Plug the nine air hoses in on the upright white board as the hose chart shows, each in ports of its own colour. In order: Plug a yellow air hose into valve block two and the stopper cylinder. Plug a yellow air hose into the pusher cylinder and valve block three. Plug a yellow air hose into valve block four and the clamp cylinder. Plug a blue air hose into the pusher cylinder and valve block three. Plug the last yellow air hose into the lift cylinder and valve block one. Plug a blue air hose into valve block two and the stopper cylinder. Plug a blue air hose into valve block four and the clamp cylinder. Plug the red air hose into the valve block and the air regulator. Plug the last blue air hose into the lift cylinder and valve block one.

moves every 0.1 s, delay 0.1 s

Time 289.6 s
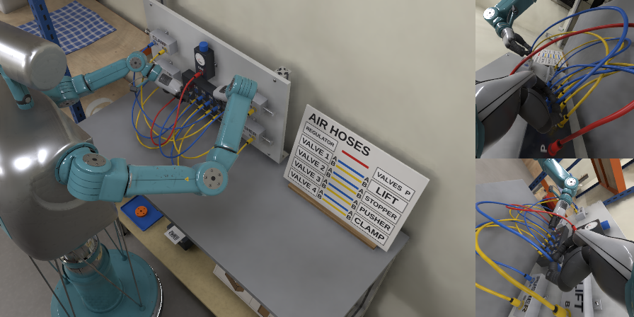C550 R489771528517597518435497576000t517537606i519553608m507545563e476751443 L450796568547587515426529561000t517463607i519447608m507455563e345776558

L504504505
L505503506
L505501506
L505500505
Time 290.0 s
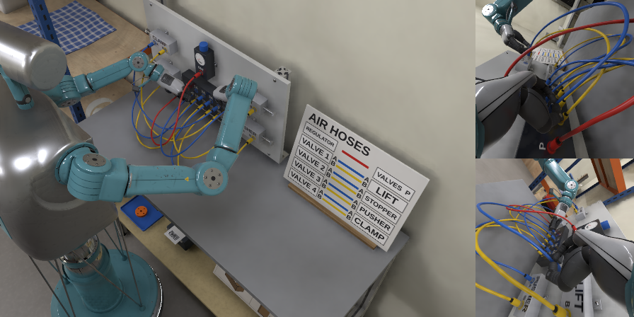C550 R489771528517597518435497576000t517537606i519553608m507545563e476751443 L452798570547587515426529561000t517463607i519447608m507455563e346775558

L504499504
L503497503
L504495503t501494497i501506497
L505495505t501493496i501507496
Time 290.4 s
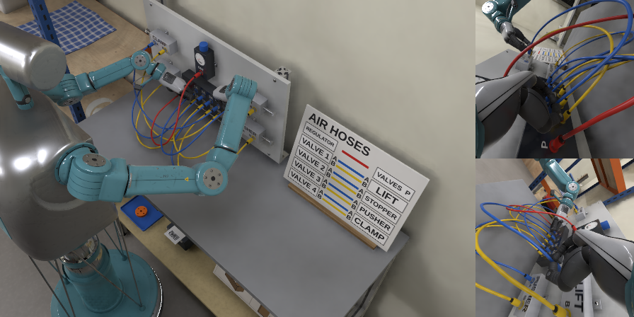C550 R489771528517597518435497576000t517537606i519554608m507545563e476751443 L453797571547587515427529561000t517463607i519447608m507455563e348774558

L505496507t501492496i502508495
L506497509t501491496i502509495
L507498510t501490495
L507499510t500489495i500510494
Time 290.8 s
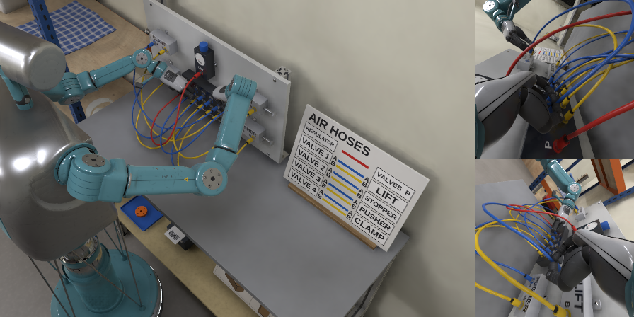C550 R489770528517597518435497576000t517537606i519554608m507545563e476751443 L454796572547587514427529561000t518463606i520447608m507455563e350773558

Lt501489495
L505500507
L504499506
L503499505
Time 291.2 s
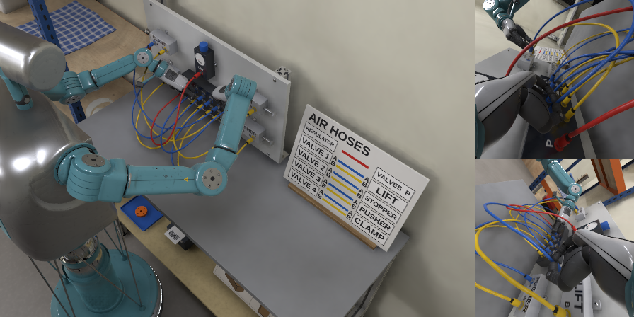C550 R489770528517597518435497576000t517537606i519554608m507545563e476751443 L455796573547587515427529561000t519463606i521447608m507455563e351772558

L501500502
L499500499
L498500498
L497500497
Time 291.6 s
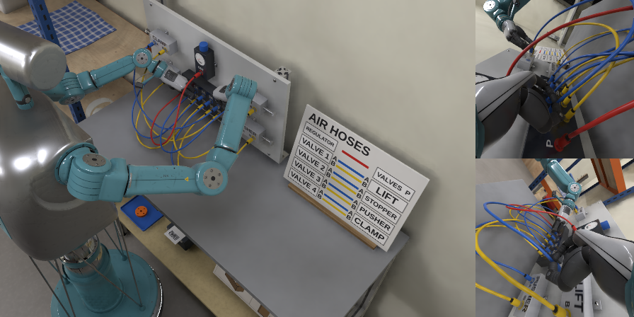C550 R489771528517597518435497576000t517537606i519554608m507545563e476751443 L454796572547587515426529561000t518463606i520448608m507455563e350773558

L498500497t500490495i500509494
Lt500492496i500508495
L499500497t501491495i500509495
Lt500494497i499506497m500500501
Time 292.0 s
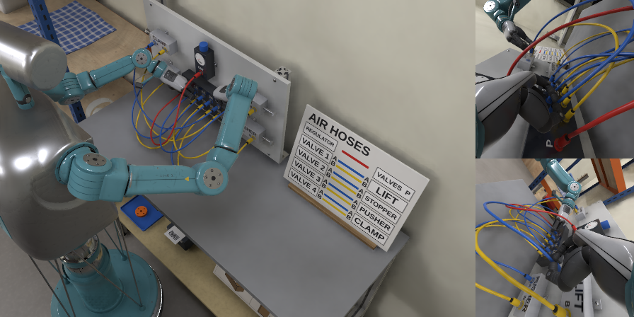C550 R489771528517597518435497576000t517537606i519554608m507545563e476751443 L454796572547587515426529561000t518463607i520447608m507455563e349773558

Li501506496m500500502
Lt501493497i502507496m500500503
R500499501 Lt501492496i501508495
R500498504
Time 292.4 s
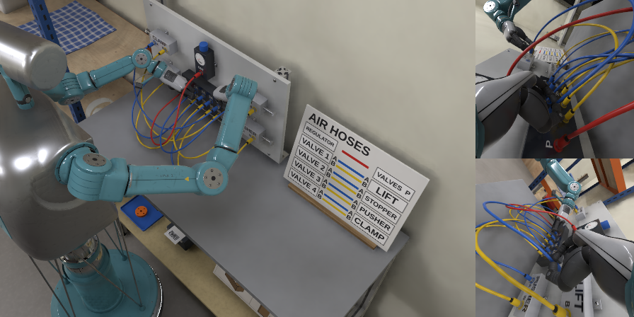C550 R489771528517597518435497576000t517537606i519554608m507545563e476751443 L454796572547587515426529561000t518463607i520447609m507455565e349773558

R501498507 Lt501491495
R502498508 Lt501490495i501509494m500500499
R503499508 Lt501490494
R504499506 Lt501489494i501510493
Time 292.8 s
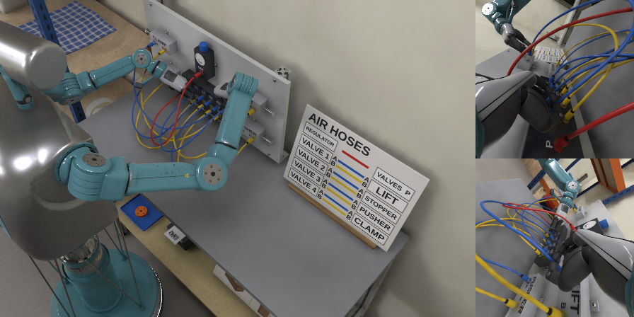C550 R490770531517597518435497576000t517537606i519554608m507545563e476750445 L454796572547587515426529561000t519463607i523448609m507455565e349773558

R505500504 Li497508494m500500499
R505500502 Lt500492496i497506496
R506500501 Li501507495
R508500501t501506497i501494497 Lt502491495i502508494m500500501
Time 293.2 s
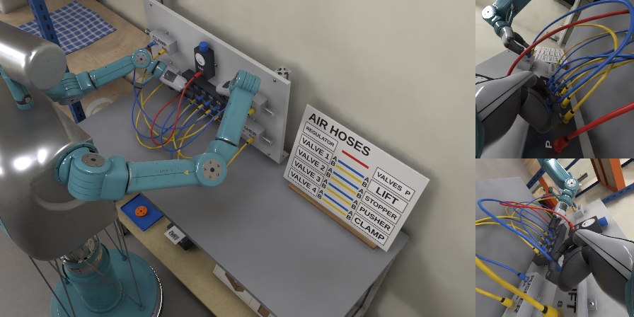C550 R492770533517597518435497576000t517537606i519554608m507545563e475748448 L454796572547587515426529561000t517463607i519448609m507455564e349773558

R509500503t501507496i501493496 Li502508495
R509500505500500500500t501508496i502492495 Lt502492496i502507496
R509500506t501510496i502491495 Li500508495
R509499506t501511495 Lt500491495
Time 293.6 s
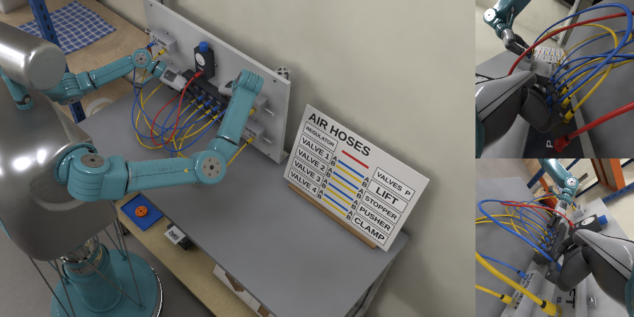C550 R494770533516597517435498576000t519536606i521553608m507545563e475747449 L454795572547587516426529561000t518463607i522448609m507455565e349773558

Ri499490494 Lt501490495i500509494
Lt502490494
R502500501 Lt502489494m500500499
R499500498 Li502510493
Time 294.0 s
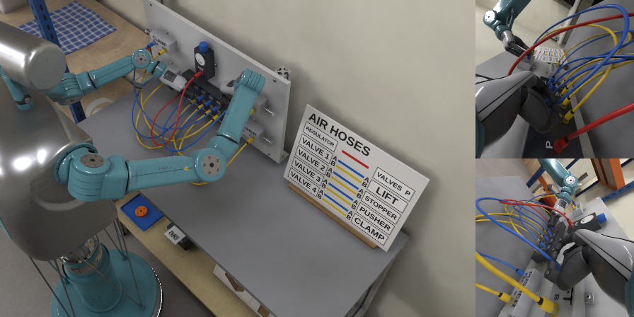C550 R495770534516597517435498576000t520537606i523553608m507545563e475746451 L454796572547587515426529561000t517463607i519448609m507455565e349773558

R497500496 Lt502488493i502511493
R496500496 Lm500500499
R495500496t498507496i497494496
Rt499509496i498493496 Lt501489494i501510493m500500499
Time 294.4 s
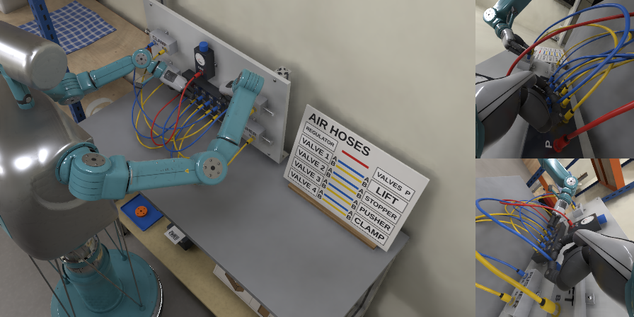C550 R494770533517597518435497576000t520537606i523553608m507545563e475747449 L454796572547587515426529561000t517463607i520448609m507455564e349773558

R497500497t499510495i499491495 Lt501488493
Rt500511494i501490493 Li501511493
Ri500489493 Lt502490494i502509494
Lt501493496i501507496m500500499
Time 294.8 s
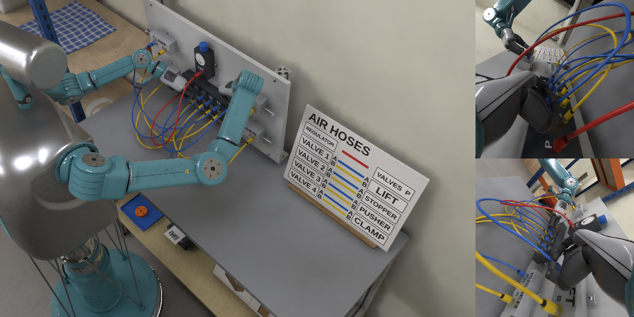C550 R494770533517597517435497576000t518538607i519554609m507545563e475748448 L454796572547587515426529561000t517463607i519448609m507455563e349773558

Lt501494497i501506497
Lt501495497i501505497m500500501e504505493
Le508508486
Lm500500502e509509484
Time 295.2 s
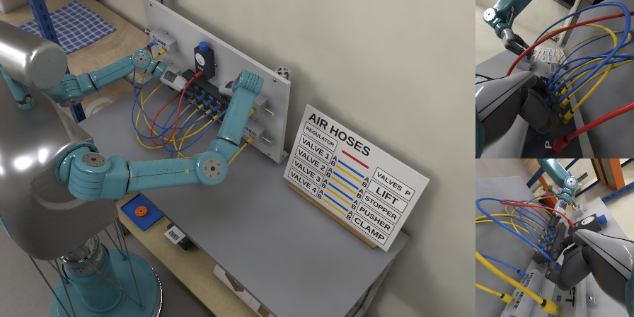C550 R494770533517597518435497576000t519538607i521553609m507545563e475748448 L454796572547587515426529561000t517463607i519448609m507455563e350774557

Lm500500502e507506488
hold
hold
R499499499 Lt501494497
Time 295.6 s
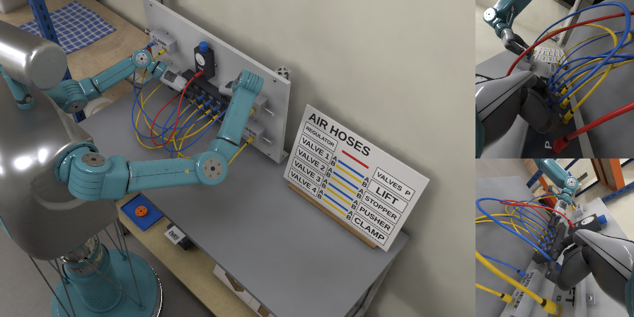C550 R494770533517597518435497576000t519538607i521553609m507545563e475748448 L454796572547587515426529561000t517463607i519448609m507455565e353777552

Lt501493497
Li501506496m500500499
Lm500500498
Lt501494497i501505497m500500499
R500499499
Lm500500501
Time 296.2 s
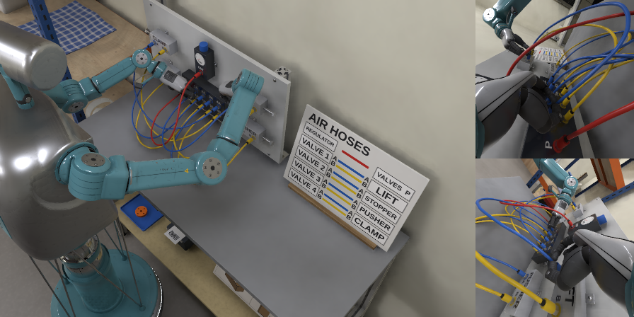C550 R494770533517597517435497576000t519538607i521553609m507545563e475747449 L454796572547587515426529561000t517463607i519448609m507455564e353776552

R499500499
Lt501493497i501506496
R500499499 Lm500500499
R500499499
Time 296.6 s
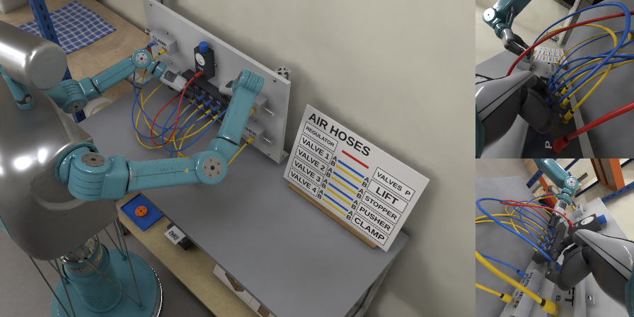C550 R494770533517597517435497576000t519538607i521553609m507545563e475747449 L454796572547587515426529561000t517463607i519448609m507455564e353776552

Lt501494497i501505497
Lm500500501
hold
Rt500507496i500493495m500500503 Lt501497498i500501498m500501503
Rt499499499i499501498m500500506 Lt501502499i500495498m500502505
Rt498495501i498507499m500499510 Lt501504499i499491499m500500505
Rt498494501i498508499m500499508 Lt501505499i499492499m500500504
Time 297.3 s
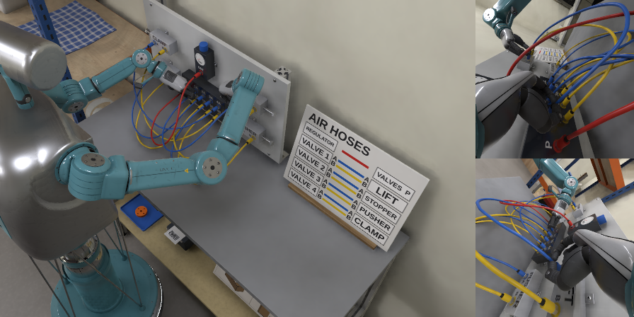C550 R494770533517597517435497576000t519537607i521554608m507544566e475747449 L454796572547587515426529561000t517464607i519446609m507457567e353776552

Rt499495500i497507500
Rt500498499i499503500m500500502 Lt500502500i500498500m499500502
Lm499500502
R499499500 L499499500m500500502
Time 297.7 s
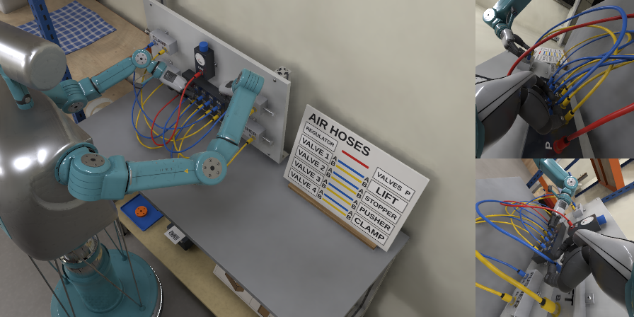C550 R494770533517597517435497576006t517532607i518562608m507543574e475747449 L454796571547587515426529561006t517468606i518438608m506457571e353777552

R497496498 L497495500m500500502
R496491496 L494490498m500500502e492498508
R495486496 L489483494m500500502e486498511
R494482496 L484477490e484501509
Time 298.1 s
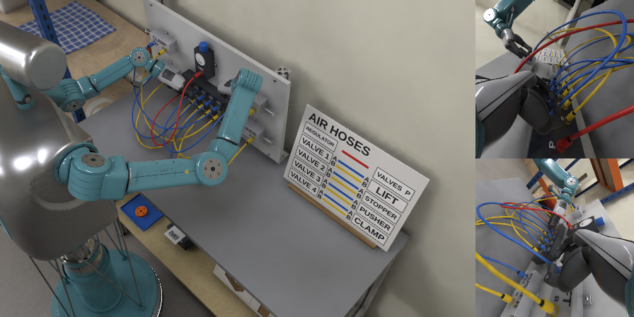C550 R493767532517597517435497576006t518532606i518562608m507544574e476747448 L452793571547587515426529561006t517468606i518438608m506457573e351776554

R494484495 L479474484
R494487494 L476473479
R492492491 L474475475
R488496487 L474480473
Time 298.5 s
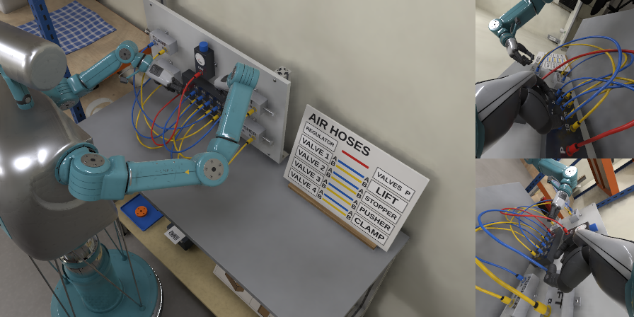C550 R490761529517597518435497576006t518532606i518562608m507544574e477745447 L443782563547587516426529561006t517468606i518438608m506457574e344778556

R482498482 L477485474
R478498478 L480490475
R477497476 L484496478
R478497478 L488499483
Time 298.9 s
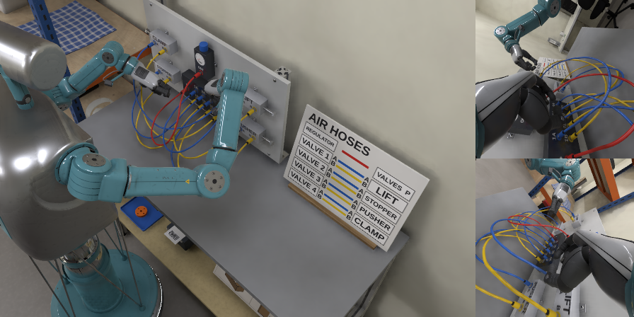C550 R482760521517597518435498576006t518532606i518562608m507544574e478749439 L433776552547587516426529561006t517468606i518438608m506457574e337781556

R483498484 L493500489
R490499490 L496501493
R496500495
hold
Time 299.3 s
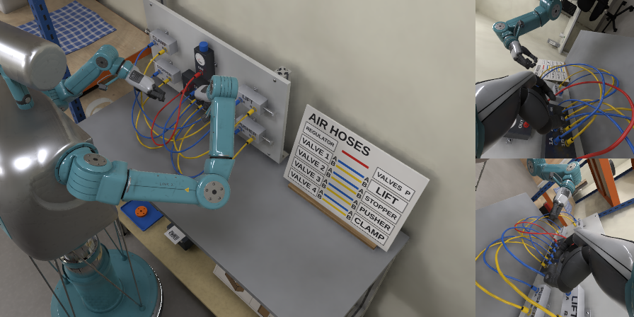C550 R476759515517597518435498576006t518532606i518562608m507544574e478751432 L430776548547587515426529561006t517468606i518438608m506457574e334782554

hold
R500500500t500499500i500501500 L500499500i499499500
R498499499501500499500t500494500i499506500 L499498499501501499500t500506501i499494500
R496497496501500498500t499488500i498512500 L498497498502501498500t499512500i498488500
R492495492502500497500t498485503i498516502 L497496497502500497500t498516502i498484501
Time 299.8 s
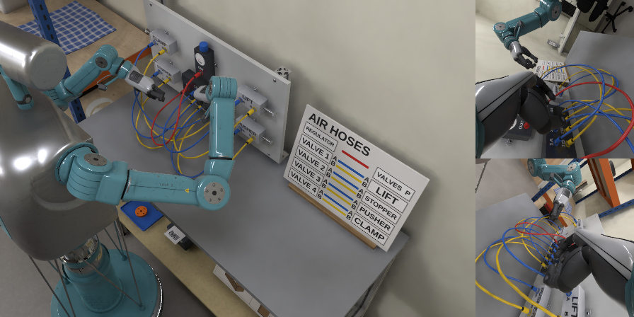C550 R475759514518597518435498576011t518529606i518565608m507544574e478751431 L430776548548586516427529562010t517471607i517435608m506457574e334782555

R489494489504500497500t497485509i498517510 L495494495503500496500t497515508i498483509
R486493486505500496500t498485515i499516516 L494493494505500496500t498515515i499484516
R485492485505500495500t499487514 L493492494505500495500t499512514
R486491486505500495500t500492508 L494492494505500495500
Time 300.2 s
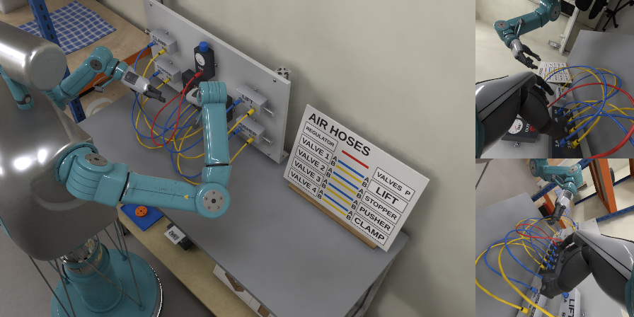C550 R471756510523594524435497576041t515510618i515588621m507544574e478752426 L428773546553582521429530563041t515490618i515412621m506457574e332783554

R488493488504500496500 L495493495504500496500
R492495491503500498500 L496496496503500497500
R495497494502499499500 L498497497
R497499497 L499498499501500499500
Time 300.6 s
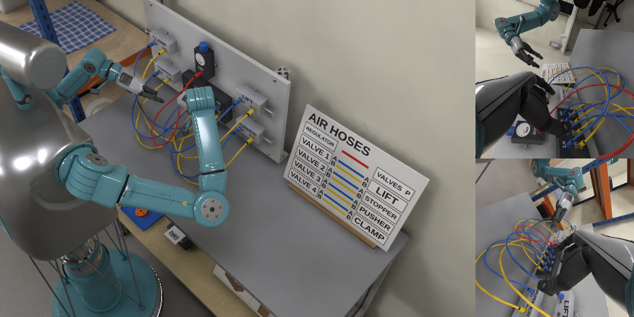C550 R466753505528591529435496576047t515505623i515589624m507544574e478752420 L426770544557578525430530565047t515495623i515411624m506457574e329784553

hold
hold
hold
hold
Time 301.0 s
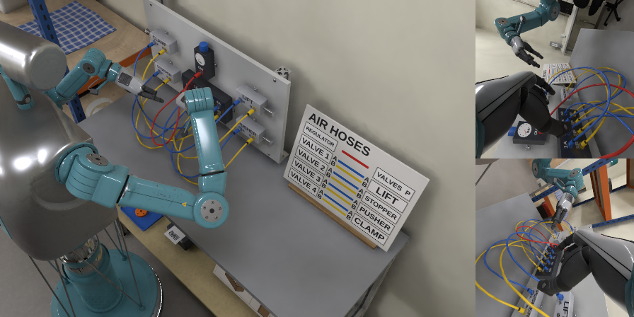C550 R466753505528591530434496575047t515504623i515589624m507544574e478752419 L426770544558578525431531565047t515495623i515411624m506457574e329784553

hold
hold
hold
hold
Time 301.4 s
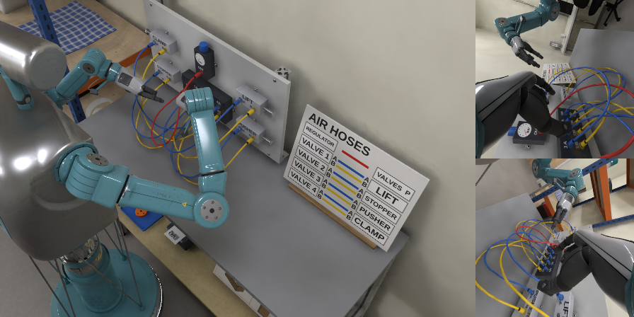C550 R466753505528591529434496575047t515504623i515589624m507544574e478752419 L426770544558578525431531565047t515495623i515411624m506457574e329784553

done
